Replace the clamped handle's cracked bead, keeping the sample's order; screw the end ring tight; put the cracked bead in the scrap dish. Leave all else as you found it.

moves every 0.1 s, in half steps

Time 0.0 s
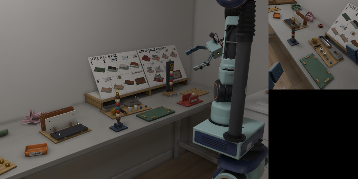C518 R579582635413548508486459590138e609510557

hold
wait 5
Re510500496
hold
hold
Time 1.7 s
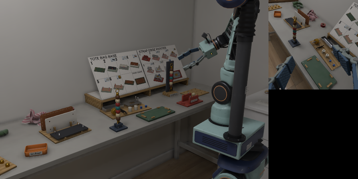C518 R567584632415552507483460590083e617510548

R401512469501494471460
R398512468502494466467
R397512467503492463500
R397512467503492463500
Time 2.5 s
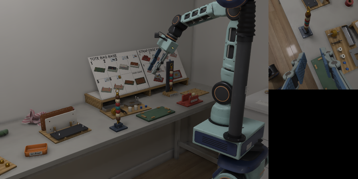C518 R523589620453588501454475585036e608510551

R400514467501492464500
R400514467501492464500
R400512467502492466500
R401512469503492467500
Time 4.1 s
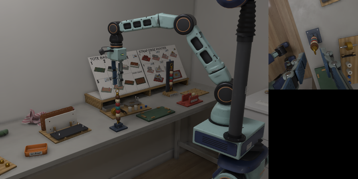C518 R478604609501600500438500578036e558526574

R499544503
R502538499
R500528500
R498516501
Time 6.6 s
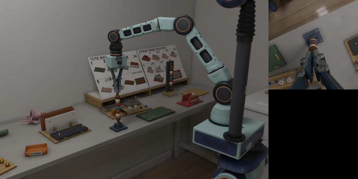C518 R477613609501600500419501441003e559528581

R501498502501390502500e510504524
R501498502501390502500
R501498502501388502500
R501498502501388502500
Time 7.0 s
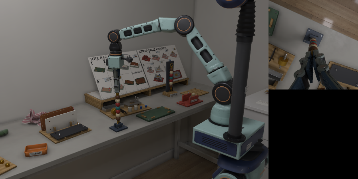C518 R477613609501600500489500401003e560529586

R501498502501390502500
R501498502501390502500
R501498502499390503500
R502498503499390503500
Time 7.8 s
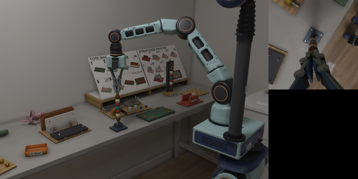C518 R477613609501600501600499499003e563533595

R502496503498390501500
R502496503498390501500
R502496503498390501500e505520532
R502496503500390500500
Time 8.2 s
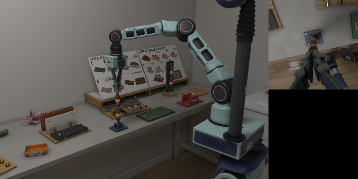C518 R477613609501600501568499574003e564536601

R502496503500394500500
R501496502500410500500
R501496502500430500530
R501496502498462501500
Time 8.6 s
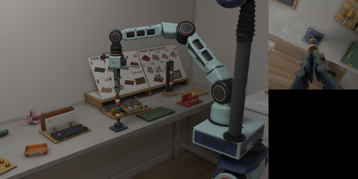C518 R477613609500600501513499599007e564539605

R501496502498488501500
hold
hold
hold
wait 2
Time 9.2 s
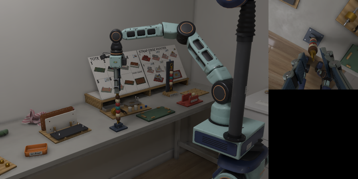C518 R477612609500600500511500599036e565539606

R500500500500524500500
R500500500500554500500
R500500500500580500500
R500500500500598500500
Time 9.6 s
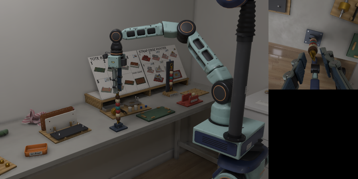C518 R477612609500600500545500589036e565537603

R500500500499608498500e496486479
R499500498499610498500
R498500501502610499500
R500500500502610499500
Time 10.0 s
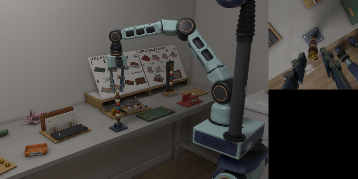C518 R477613609500600500596499527036e564534598

R500500500500610500500
R500500500500610500500
R500498500500608500500
R500500500500610500500e497492483
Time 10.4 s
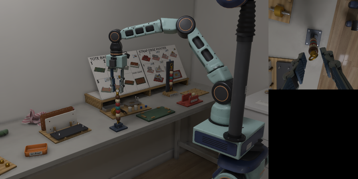C518 R477612609500600501585500447036e562531592

R500500500500610500500
R500500500500610500500
R499500498500608500500
R500500500500608500500
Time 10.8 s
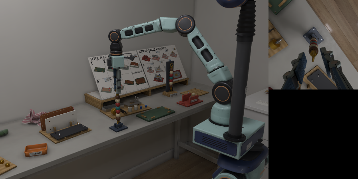C518 R477613609501600501519501402036e561529588

R500500500498610501500
R500500500498610501500
R500500500499608498500
R500500500499608498500
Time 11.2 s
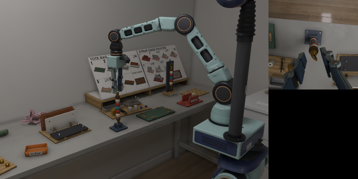C518 R477612609501600500440501420036e560528583

R500500500500610500500
R500500500500610500500
R500500500500608500500
R500500500500608500500
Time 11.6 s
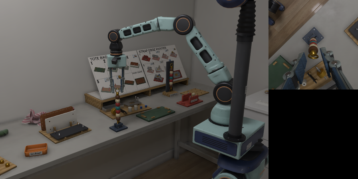C518 R477612609501600500400501491036e558528578

R500500500500608500500e495500489
R500500500500610500500
R501500502500610500500
R499500498500606500500
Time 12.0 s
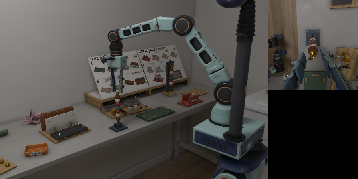C518 R477612609500600500426500567036e557527575

R499500498500588500500
R500500500500566500500
R500500500500536500500
R500500500500512500500
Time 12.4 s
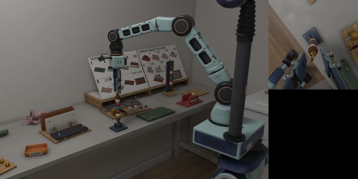C518 R477612609500600500467500594036e556527573

hold
R501500502500500500464
hold
hold
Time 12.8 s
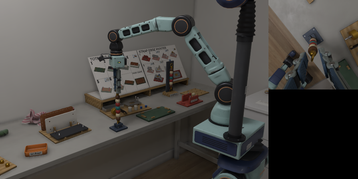C518 R477612609500600500468500595024e556527573

hold
hold
hold
hold
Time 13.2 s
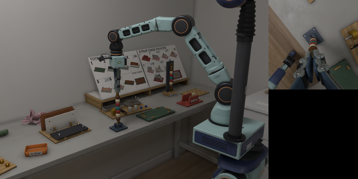C518 R478613609501600500468500595003e556527573

hold
hold
hold
R498498501500474500500
R498498501500446500500
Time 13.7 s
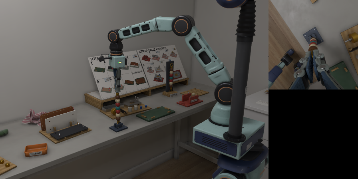C518 R478613609501600500456500590003e556527573

R498498501500420500500
R498498501500400500500
R498498501500390500500
R500498500500390500500
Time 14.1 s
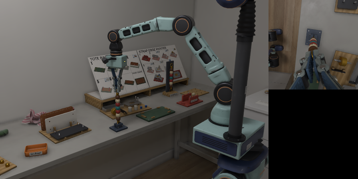C518 R477613609501600500407501536003e557528576

R500498500501390502500
R500498500501390502500
R500498500500390500500
R500498500500390500500e508504525
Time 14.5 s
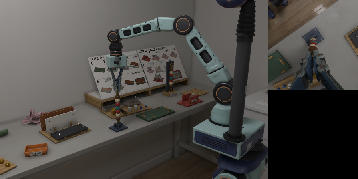C518 R477613609501600500410501456003e558528580

R500498500500390500500
R503498501500390500500
R503498501501390502500
R503498501501390502500
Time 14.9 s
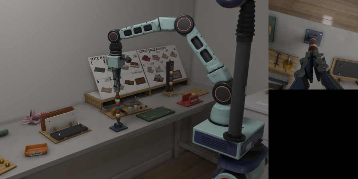C518 R477613609501600501473501404003e560529585

R503498501500392500500
R503498501500392500500
R503498501500390500500
R504498502500390500500
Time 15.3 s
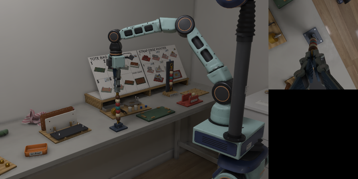C518 R477613609501600501552500415003e561530589

R502498503500390500500
R502498503500390500500e509510530
R502496503500390500500
R502496503498390501500
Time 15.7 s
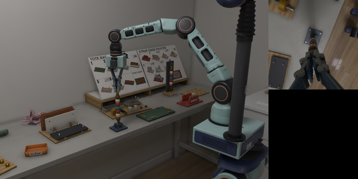C518 R477613609501600501598499481003e563532594

R502496503498392501500
R502496503498390501500
R502496503498390501500
R502496503500390500500
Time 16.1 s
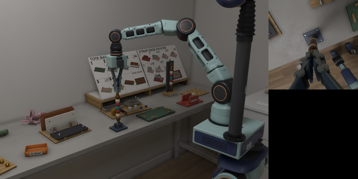C518 R477613609501600501580499560003e564535599

R502496503500392500500
R502496503498394501500e503522528
R502496503498410501500
R501496502500434500530
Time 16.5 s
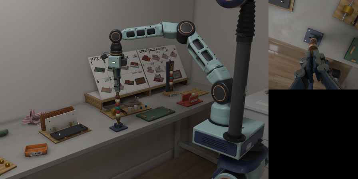C518 R477613609501600500521500598003e565539604

R501496502500464500500
hold
R500502500
hold
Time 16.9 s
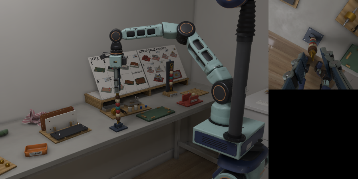C518 R477612609501600500511500599036e565539605

hold
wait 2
R500500500500526500500
R500500500500554500500
R499500498500580500500
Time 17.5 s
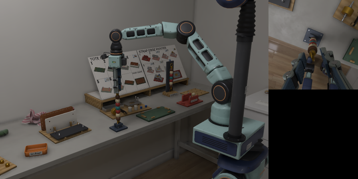C518 R477612609501600500530500595036e564538604

R500500500500600500500
R500500500500606500500e499484479
R500498500500608500500
R500500500500610500500
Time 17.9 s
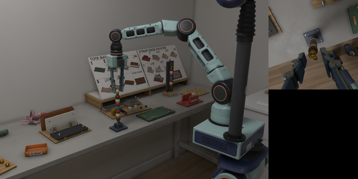C518 R477612609500600500589500547036e564535599

R499500498500610500500
R500500500500610500500
R500500500499610498500
R500498500499610498500
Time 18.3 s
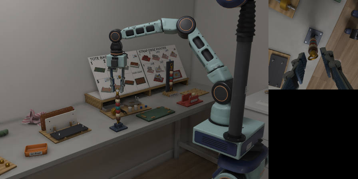C518 R477612609500600500594500466036e563532593

R498500501500610500500
R500500500500608500500e497492483
R502500499500608500500
R500500500500608500500
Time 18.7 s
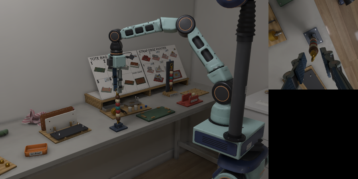C518 R477612609500600500538500408036e562530589

R500500500499610498500
R498500501499612498500
R498500501500610500500
R499500498500608500500
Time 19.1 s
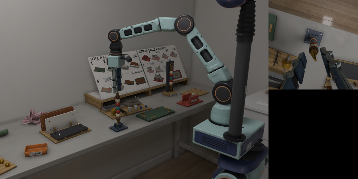C518 R477612609501600500457501410036e560529584

R502500499500608500500
R500500500500608500500
R500500500500610500500
R500500500500610500500
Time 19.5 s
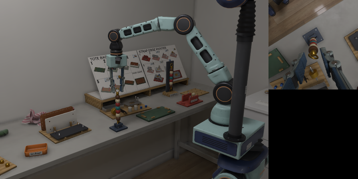C518 R477612609500600500405501470036e559528579

R500500500499610498500
R500500500499610498500e495500489
R500500500500608500500
R500500500500608500500
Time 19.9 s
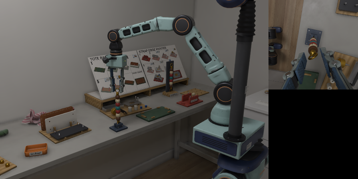C518 R477612609501600500413501550036e557527576

R499500498500606500500
R500500500500588500500
R501500502500568500500
R500500500500538500500
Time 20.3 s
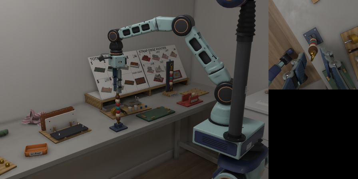C518 R477612609500600500463500593036e556527573

hold
hold
R501500502500498500464
hold
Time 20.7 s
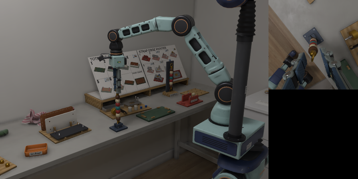C518 R477612609500600500468500595036e556527573

hold
hold
hold
hold
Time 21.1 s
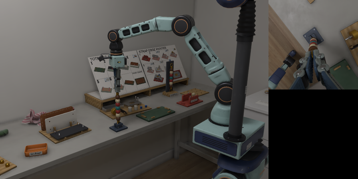C518 R477612609501600500468500595003e556527573

hold
hold
hold
hold
R498498501500476500500
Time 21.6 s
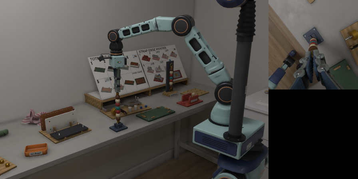C518 R477612609501600500468500595003e556527573

R498498501500446500500
R498498501501420502500
R498498501501400502500
R498498501500392500500
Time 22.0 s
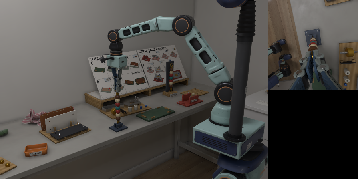C518 R477612609501600500422500563003e557527575

R500498500500390500500
R500498500501390502500
R500498500500390500500
R500498500500390500500
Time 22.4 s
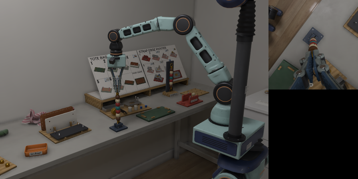C518 R477612609501600500401501485003e558528579

R501498502500390500500e510504524
R501498502500390500500
R501498502501392502500
R501498502501392502500
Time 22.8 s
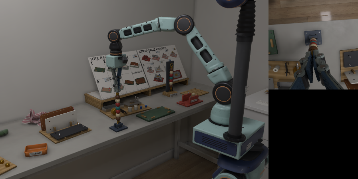C518 R477612609501600500444501417003e560528583

R501498502501390502500
R501498502501390502500
R501498502501390502500
R501498502501390502500
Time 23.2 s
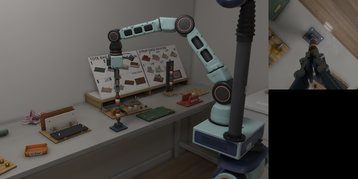C518 R477612609501600501524500403003e561530587

R501498502500390500500
R501498502498392501500e511510529
R502498503498390501500
R502498503498390501500
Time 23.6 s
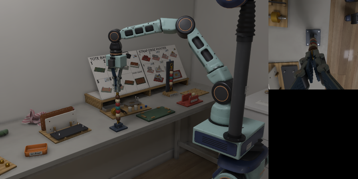C518 R477612609501600501588499452003e562532593

R502498503499390503500
R502496503498390501500
R502496503500392500500
R502496503500392500500
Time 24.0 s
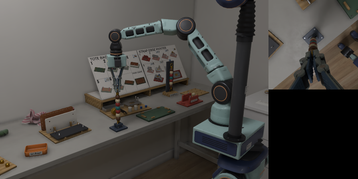C518 R477612609501600501595499532003e564534597

R502496503498390501500e505520532
R502496503500388500500
R501496502500394500500
R501496502500412500500
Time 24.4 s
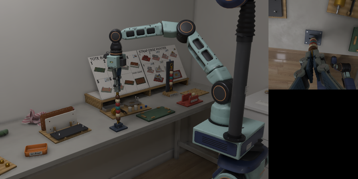C518 R477612609501600501541499591003e564538603

R501496502498434501530
R501496502498464501500
R501498502500488500500
hold
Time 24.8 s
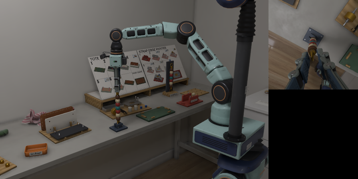C518 R477612609500600500511500599027e565539605

hold
hold
hold
hold
R500500500500526500500
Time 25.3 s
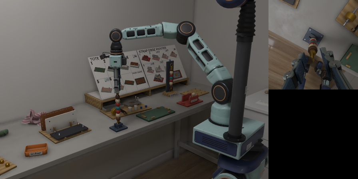C518 R477612609501600500511500599036e565539605

R500500500500554500500
R499498498500580500500
R500500500500600500500
R500500500500606500500e500484481
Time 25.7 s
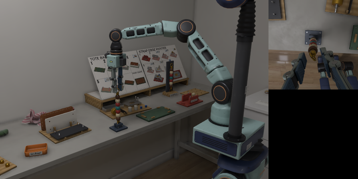C518 R477612609500600500562499578036e564536601

R500500500500610500500
R500500500500610500500
R499500498500608500500
R500500500500608500500
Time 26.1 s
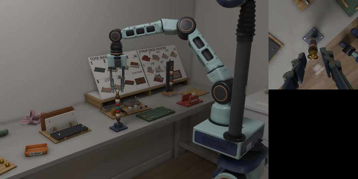C518 R477612609500600501600500507036e564533596

R500500500499610498500
R500498500499610498500
R500500500500608500500
R500500500500608500500
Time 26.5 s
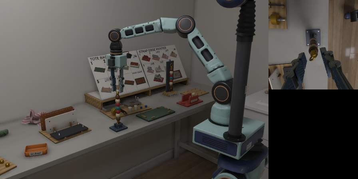C518 R477612609501600500572500431036e562530591

R500500500500610500500
R500500500500610500500e495496484
R500500500500608500500
R500500500500610500500
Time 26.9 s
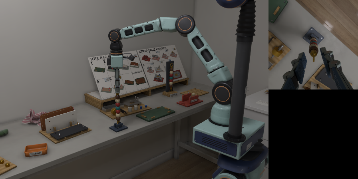C518 R477612609501600501498501400036e561529587

R499500498500610500500
R500500500500610500500
R500500500500608500500
R500500500499608498500
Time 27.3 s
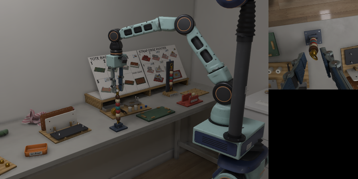C518 R477612609501600501425501434036e560528582

R500500500499608498500
R500500500500610500500
R500498500501610502500
R500500500500610500500
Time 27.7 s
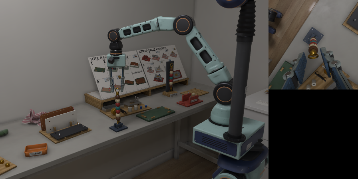C518 R477612609501600501401501511036e558527577

R500502500500608500500
R500502500500608500500
R500498500500606500500
R500500500500590500500e496500493
